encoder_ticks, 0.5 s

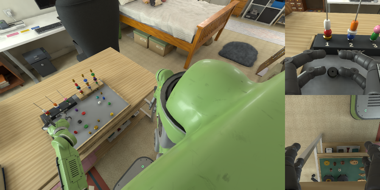R joints 51 -33 67 80 117 151 -23, 286 -449 -5, 0 0 -100, 1 100 0, 126, tips 18 -74 147, 18 74 147, -18 74 147, -18 -74 147. L joints -19 -11 29 85 141 49 -75, 651 78 34, 91 0 -41, 0 -100 0, 22, tips 18 18 131, 18 -20 130, -18 -20 130, -18 20 130. Torso joints 632. Base. Camera 82 -55 669, 40 -44 -81, -74 -68 0
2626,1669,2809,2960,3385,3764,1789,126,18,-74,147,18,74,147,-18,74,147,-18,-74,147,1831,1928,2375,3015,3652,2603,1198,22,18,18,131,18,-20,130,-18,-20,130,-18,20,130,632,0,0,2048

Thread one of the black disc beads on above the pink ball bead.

2625,1670,2809,2959,3384,3764,1790,126,18,-74,147,18,74,147,-18,74,147,-18,-74,147,1830,1933,2366,3007,3650,2589,1211,14,18,15,131,18,-14,130,-18,-14,130,-18,15,130,632,0,0,2048
